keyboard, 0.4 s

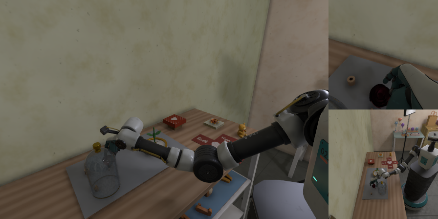R -273 483 600, -34 91 -23, -57 0 82, 41, tips 15 8 124, 15 85 125, 6 44 74, -10 40 66, -22 39 60. Base. Camera 540, -1 38 92, 100 3 0

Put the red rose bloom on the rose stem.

> x11 thumb 0 8 0 index 0 -9 0
